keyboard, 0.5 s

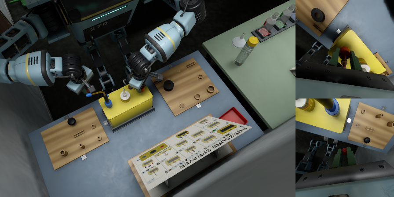R -282 900 439, 1 100 2, -52 2 -85, 15. L -36 929 467, 0 100 0, -47 0 -88, 31. Base. Camera 1141, 0 92 40, 100 0 0

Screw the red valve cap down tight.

R> x7 L> f1 e63 x10
